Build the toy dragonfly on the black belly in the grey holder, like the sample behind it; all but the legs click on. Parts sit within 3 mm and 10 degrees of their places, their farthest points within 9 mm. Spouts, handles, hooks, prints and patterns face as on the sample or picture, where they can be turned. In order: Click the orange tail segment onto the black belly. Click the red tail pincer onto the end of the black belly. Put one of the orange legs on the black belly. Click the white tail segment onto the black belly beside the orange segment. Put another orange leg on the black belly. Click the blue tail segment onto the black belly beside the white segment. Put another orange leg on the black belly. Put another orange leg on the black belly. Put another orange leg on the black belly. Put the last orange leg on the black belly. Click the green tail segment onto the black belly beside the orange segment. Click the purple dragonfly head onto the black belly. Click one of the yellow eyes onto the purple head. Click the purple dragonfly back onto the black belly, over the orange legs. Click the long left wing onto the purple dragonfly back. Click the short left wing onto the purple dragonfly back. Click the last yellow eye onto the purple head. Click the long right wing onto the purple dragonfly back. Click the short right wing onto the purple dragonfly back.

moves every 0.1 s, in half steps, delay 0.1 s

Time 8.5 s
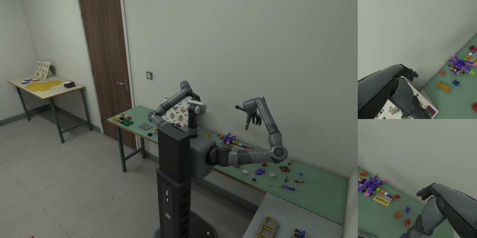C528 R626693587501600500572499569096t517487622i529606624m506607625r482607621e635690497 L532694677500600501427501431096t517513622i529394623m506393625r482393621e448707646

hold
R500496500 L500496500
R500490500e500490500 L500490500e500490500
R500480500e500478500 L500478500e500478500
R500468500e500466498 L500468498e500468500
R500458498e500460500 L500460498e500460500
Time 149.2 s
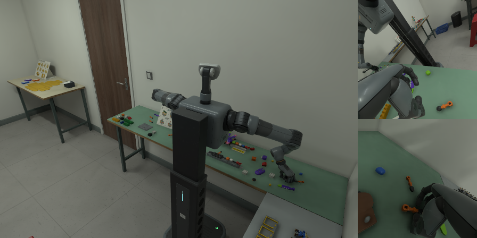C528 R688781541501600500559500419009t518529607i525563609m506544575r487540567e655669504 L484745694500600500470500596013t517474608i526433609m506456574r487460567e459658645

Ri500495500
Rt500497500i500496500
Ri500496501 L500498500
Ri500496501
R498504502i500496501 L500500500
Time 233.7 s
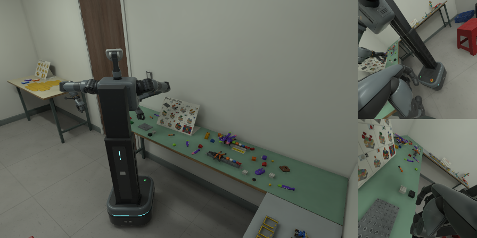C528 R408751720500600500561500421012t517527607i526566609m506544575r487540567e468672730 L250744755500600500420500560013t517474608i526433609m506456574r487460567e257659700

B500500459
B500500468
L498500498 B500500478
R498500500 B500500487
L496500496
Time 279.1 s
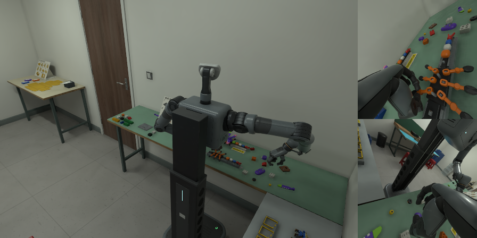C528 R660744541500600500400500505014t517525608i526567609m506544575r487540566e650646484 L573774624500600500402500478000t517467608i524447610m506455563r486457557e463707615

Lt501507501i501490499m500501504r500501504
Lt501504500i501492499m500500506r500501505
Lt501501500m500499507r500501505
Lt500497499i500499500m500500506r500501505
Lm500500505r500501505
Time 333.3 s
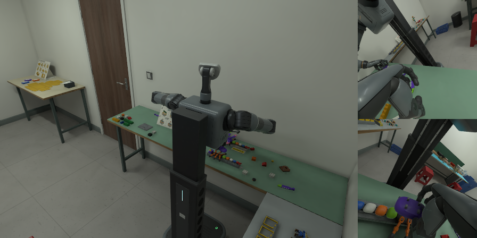C528 R576758609500600500420500440025t517519607i526574609m506545564r487542557e636679559 L484745694500600500471500596013t518475608i526433609m506456575r487460567e457663644

R478544512502486502500
R494532502
R500516498
hold
hold
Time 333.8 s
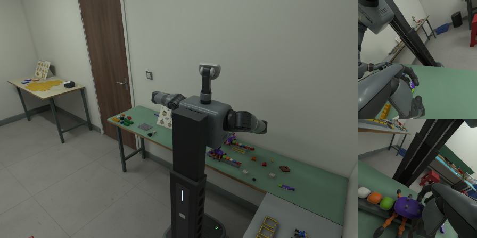C528 R573765610499600500424500435025t517519607i526574609m506545564r487542557e631683563 L485744694500600500471500596013t518475608i526433609m506456575r487460567e457663644

hold
R498504502492498494500
R498508502484498490500
R498508502482498490500
R498508502486498490500
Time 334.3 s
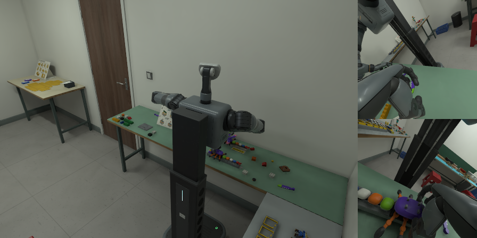C528 R573766610504600493425498434025t517519607i526574609m506545564r487542557e628683566 L485744694500600500471500596013t518475608i526433609m506456575r487460567e457663644

R498508500
R500508498
R502508498500500500500
R500508500
R500508500
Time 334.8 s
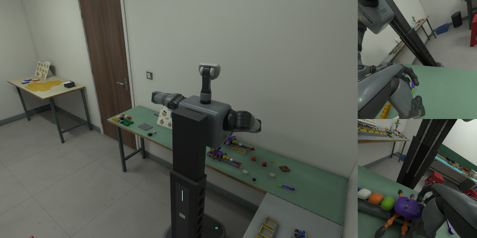C528 R573768610507599488425497434025t517519607i526574609m506545564r487542557e623684569 L485744694500600500471500596013t518475608i526433609m506456575r487460567e457663644

R500508500
hold
hold
hold
hold
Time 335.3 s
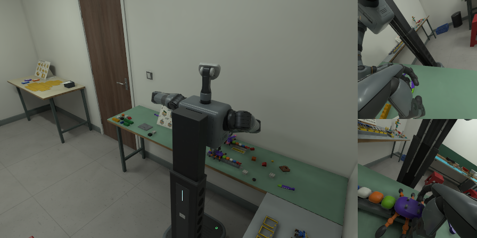C528 R573769610507599488425497434025t517519607i526574609m506545564r487542557e623685569 L485745694500600500471500596013t518475608i526433609m506456575r487460567e457663644

Rt501504500i500496499
Rt499500500i500499500
Rt500499500i500501500
Rt500498500i500502500
Rt500497500i500503500
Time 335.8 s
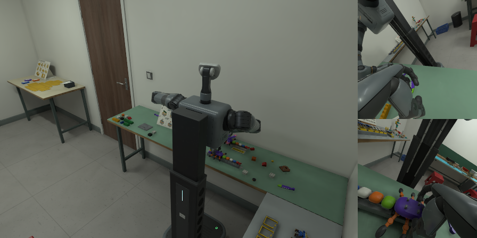C528 R573769610507599488425497434026t517518608i527575609m506545564r487542557e623685569 L485745694500600500471500596013t518475608i526433609m506456575r487460567e457663644

Rt500497501i500504501
Rt500496503i500504503m500499504r500500503
Rm500500506r500499505
Rm500500506r500497507
Rm500500506r500499509
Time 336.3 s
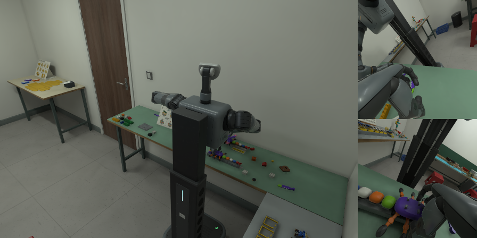C528 R573769610507599488425497434033t517513610i527580612m506545568r487541560e623685569 L485745694500600500471500596013t518475608i526433609m506456575r487460567e457663644

Rm500499505r500500508
Rm500499504r500501508
R498494500r500501505
R500486500m500500501
R500480500m500500501r500500498
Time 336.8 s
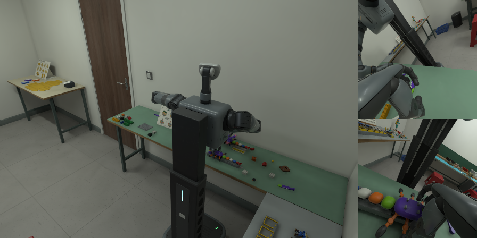C528 R573768610507599488425497434033t517513611i527580612m506544574r487540571e623685569 L485745694500600500471500596013t518475608i526433609m506456575r487460567e457663644

R500478498r500500496
R500482498
R500490500
hold
hold
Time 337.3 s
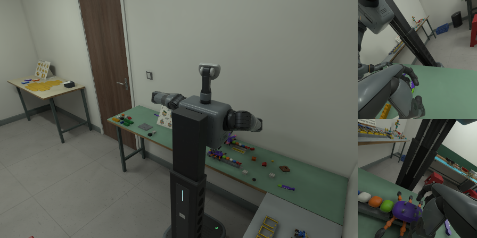C528 R573764610507599488425497434033t517513611i527580612m506544575r487541567e625682569 L485745694500600500471500596013t518475608i526433609m506456575r487460567e457663644

hold
Rt501504497i500495497
R502500498
R502500498502500502500
R502500496504500502500t500504499i500497499
R504500496504500502500t500505500i500495500
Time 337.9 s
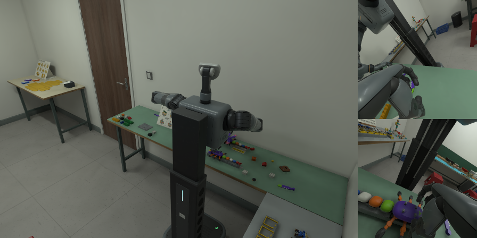C528 R573764610506599489425497434027t518517608i527575609m506544575r487541567e625682568 L485745694500600500471500596013t518475608i526433609m506456575r487460567e457663644

R504500496504500502500
R504500494506500504500t500503500i500495500
R504500494506500504500t500502500i500495500
R504500494506500504500t500502500i500495500
R504500496506500504500t500502500i500495500
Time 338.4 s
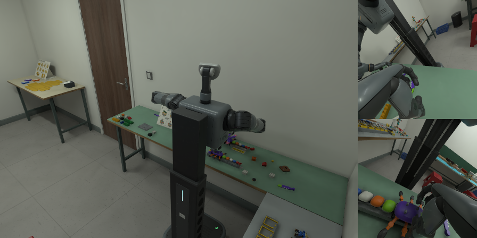C528 R574764609504600494425499433018t518522608i526568609m506544575r487541567e629682565 L485745694500600500471500596013t518475608i526433609m506456575r487460567e457663644

R504500496t500503500i500495500
R504500496504500502500t500504500i500495500
R502500496504500502500t500504500i500495500
R502500496504500502500t500504500i500495500
Rt500504500i500495500
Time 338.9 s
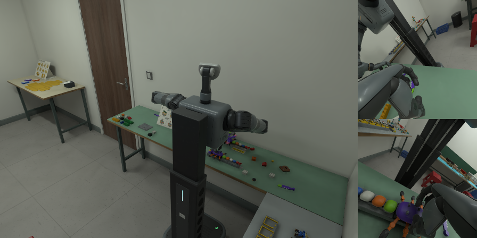C528 R575764608501600498425500433009t518527608i525561609m506544575r487541567e632682563 L485745694500600500471500596013t518475608i526433609m506456575r487460567e457663644

R502502498502500502500t500504500i500495500
Rt500504500i500495500
Rt500503500i500495500
R500506500t500504500i500495500
R500512498t500505500
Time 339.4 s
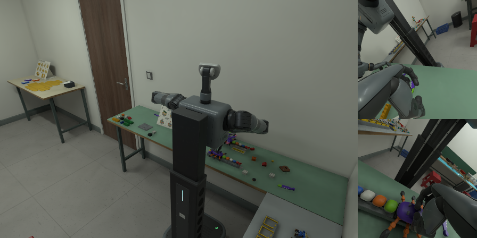C528 R575765608500600500425500433000t518532608i524553609m506544575r487541567e633682562 L485745694500600500471500596013t518475608i526433609m506456575r487460567e457663644

R500516498
R500516500t500505500
R500520498t499504500
R500526498
R500532496t499503501
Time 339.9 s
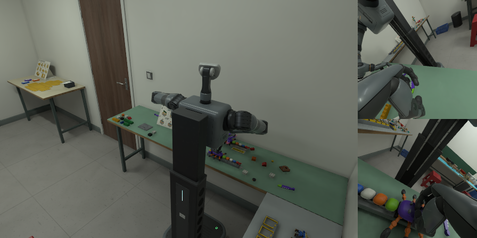C528 R575767608500600500425500434000t518537606i524550608m506544575r487541567e631683562 L485744694500600500471500596013t518475608i526433609m506456575r487460567e457663644

R500536498
R500534498
hold
hold
R500506498t499493502i501513502 L510502488500514500500
R502474498t499486503i502521502 L522500470500530500500
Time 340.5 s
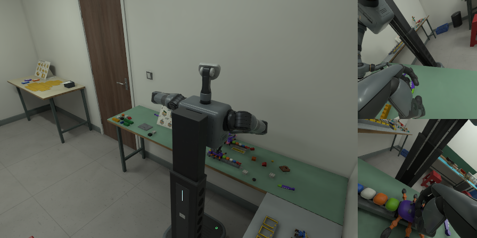C528 R575767608501600500425500434000t518538605i524550607m506544575r487541567e631683562 L485744694500600500471500596013t518475608i526433609m506456575r487460567e457663644

R506430496500502502500t499482503i502524501 L533498454500546500500
R516392492500506500500t500490501i501510500 L541496437500556500500
R542386481500516500500t500498499i500500501 L545496425500566500500
R570398471500528500500i500495500 L551496421500572498500
R600430463498540500500t501502499 L555498421500574498500
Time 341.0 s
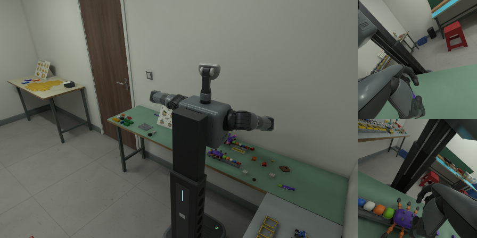C528 R579748606501600500422501438018t517523608i526571609m506544575r487541567e641674557 L493745681500600500514500599014t518475608i526433609m506456575r487460567e454660642

R621462456498546502500 L555502421502574500500
R631486450498550502500t500501500 L555512419500574500500
R631496448500552500500 L555526421500574498500
R627500452500552500500 L547554427500566498500e530550506
R629500452500552500500 L539582438500556500500
